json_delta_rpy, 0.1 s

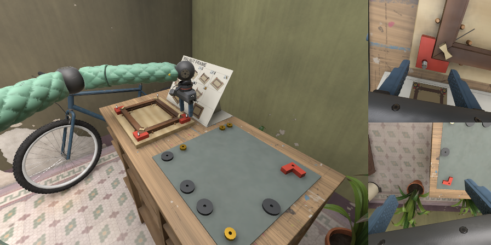R 678 -419 483, 0 0 -100, 0 100 0, 110. L 892 175 74, 0 0 -100, 27 96 0, 64. Base. Camera 284 -330 519, 64 55 -54, 64 -77 -3

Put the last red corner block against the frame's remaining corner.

{"right": {"position": {"x": -0.3, "y": 0.4, "z": 0.3}}, "left": {"position": {"x": -0.7, "y": -20.6, "z": 4.7}, "rotation": {"roll": 0.0, "pitch": 0.0, "yaw": 2.0}, "grip": 0.64}}
